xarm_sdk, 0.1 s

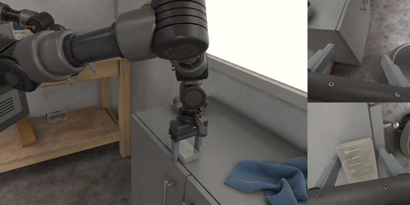R 252 -637 12, 0 0 -100, -71 71 0, 75. L 445 -163 139, -32 -70 -64, -70 63 -33, 94. Camera -390 -706 503, 86 24 -45, 29 -96 3
right.set_servo_cartesian([252.3, -637.2, 11.8, -179.7, -0.1, -134.9])
right.set_gripper_position(579)
left.set_servo_cartesian([445.1, -162.5, 139.3, -152.4, -43.8, -152.0])
left.set_gripper_position(726)

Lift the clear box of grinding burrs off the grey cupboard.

right.set_servo_cartesian([252.2, -637.1, 11.5, -179.9, -0.1, -134.9])
right.set_gripper_position(271)
left.set_servo_cartesian([445.1, -162.3, 139.7, -152.4, -43.8, -152.0])
